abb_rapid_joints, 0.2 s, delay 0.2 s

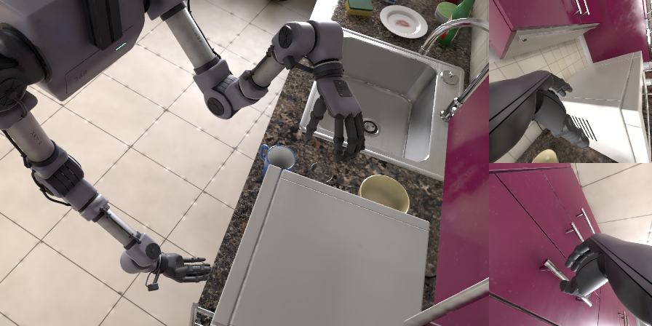R joints 1 -6 59 70 -30 85, 470 -73 654, 78 62 9, 7 5 -100, 27, tips 15 25 124, 22 67 125, 5 67 125, -13 68 122, -32 68 109. L joints 43 -3 117 34 -101 1, 588 119 1224, 24 -43 -87, -80 42 -43, 93, tips 15 7 125, 25 -101 126, 5 -102 125, -16 -101 122, -39 -99 105. Torso joints 491. Base. Camera 652 -471 1943, -20 52 -83, 82 55 14
T_ROB_R: MoveAbsJ [1.1,-5.7,59.2,70.1,-29.9,85.0], vmax, fine, tool0;
T_ROB_R: g_MoveTo 27.0;
T_ROB_R: Set_thumb [15.1,24.6,124.3];
T_ROB_R: Set_index [22.2,66.6,125.4];
T_ROB_R: Set_middle [5.0,66.6,125.4];
T_ROB_R: Set_ring [-12.6,67.6,121.8];
T_ROB_R: Set_little [-32.4,67.5,109.4];
T_ROB_L: MoveAbsJ [42.7,-3.5,117.0,34.0,-101.1,0.8], vmax, fine, tool0;
T_ROB_L: g_MoveTo 93.4;
T_ROB_L: Set_thumb [15.1,6.9,124.6];
T_ROB_L: Set_index [25.5,-101.2,125.5];
T_ROB_L: Set_middle [5.0,-101.7,125.3];
T_ROB_L: Set_ring [-15.7,-101.5,121.7];
T_ROB_L: Set_little [-39.0,-98.9,104.9];
Set_torso [491.0];
Set_base [0.0,0.0,0.0];

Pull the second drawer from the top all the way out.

T_ROB_R: MoveAbsJ [5.1,-7.2,54.5,69.7,-28.6,84.4], vmax, fine, tool0;
T_ROB_R: g_MoveTo 13.6;
T_ROB_R: Set_thumb [15.2,30.9,124.3];
T_ROB_R: Set_index [20.9,58.7,125.5];
T_ROB_R: Set_middle [5.0,58.5,125.4];
T_ROB_R: Set_ring [-12.3,58.6,121.8];
T_ROB_R: Set_little [-30.7,59.3,109.4];
T_ROB_L: MoveAbsJ [42.6,-3.5,117.0,34.1,-101.1,0.8], vmax, fine, tool0;
T_ROB_L: g_MoveTo 93.5;
T_ROB_L: Set_thumb [15.1,7.3,124.5];
T_ROB_L: Set_index [25.9,-101.4,125.4];
T_ROB_L: Set_middle [5.0,-101.2,125.3];
T_ROB_L: Set_ring [-16.1,-101.3,121.7];
T_ROB_L: Set_little [-38.7,-99.0,105.2];
Set_base [0.0,0.1,0.0];
